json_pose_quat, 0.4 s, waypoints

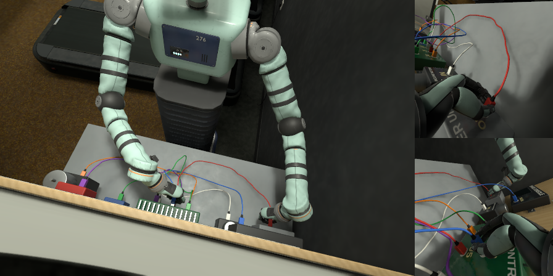R 527 62 162, 28 1 -96, 5 100 3, 11, tips 15 25 104, 20 48 106, 6 50 104. L 513 444 92, 29 41 -86, 2 90 44, 11, tips 13 -26 104, 19 -50 106, 6 -50 105. Base. Camera 625 134 960, -42 -1 -91, -21 97 9
{"right": {"position": [0.527, 0.062, 0.162], "rotation": [0.144, 0.026, 0.989, 0.011], "gripper": 0.011, "thumb": [0.015, 0.025, 0.104], "index": [0.020, 0.048, 0.106], "middle": [0.006, 0.050, 0.104]}, "left": {"position": [0.513, 0.444, 0.092], "rotation": [0.142, 0.040, 0.964, 0.220], "gripper": 0.011, "thumb": [0.013, -0.026, 0.104], "index": [0.019, -0.050, 0.106], "middle": [0.006, -0.050, 0.105]}, "base": [0.000, 0.000, 0.000]}

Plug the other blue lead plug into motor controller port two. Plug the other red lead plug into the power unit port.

{"right": {"position": [0.518, 0.061, 0.161], "rotation": [0.144, 0.027, 0.989, 0.011], "gripper": 0.000, "thumb": [0.012, 0.041, 0.099], "index": [0.019, 0.040, 0.103], "middle": [0.005, 0.043, 0.102]}, "left": {"position": [0.516, 0.444, 0.091], "rotation": [0.143, 0.040, 0.964, 0.220], "gripper": 0.000, "thumb": [0.014, -0.044, 0.097], "index": [0.018, -0.040, 0.102], "middle": [0.005, -0.042, 0.101]}}
